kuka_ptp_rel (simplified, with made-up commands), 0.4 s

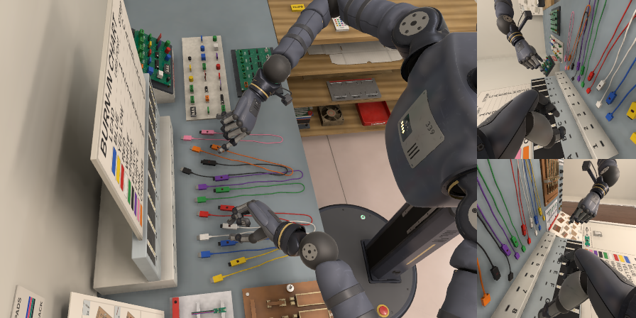R joints 49 62 -68 123 41 -26 -37, 530 -144 173, 82 5 -57, -4 100 4, 69, tips 15 -10 123, 15 104 124, 6 44 75, -10 40 66, -21 39 60. L joints 47 60 -69 132 18 -38 -14, 501 128 173, 82 5 -57, -9 100 -4, 11, tips 15 -28 124, 15 -64 125, 6 -44 74, -10 -40 66, -21 -39 60. Torso joints 720. Base. Camera 512 449 992, -3 -53 -85, -100 2 2

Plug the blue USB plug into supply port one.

R: PTP_REL {A1 -7.86, A2 -15.69, A3 6.15, A4 -13.05, A5 -18.96, A6 -7.57, A7 10.34}
R: GRIP(40.1)
R: SET_thumb({thumb_x 0.2, thumb_y 16.2, thumb_z 0.6})
R: SET_index({index_x 0.0, index_y -18.2, index_z 0.7})
L: PTP_REL {A1 -3.31, A2 -5.57, A3 -1.16, A4 -13.28, A5 -3.89, A6 8.27, A7 -1.61}
L: GRIP(10.9)
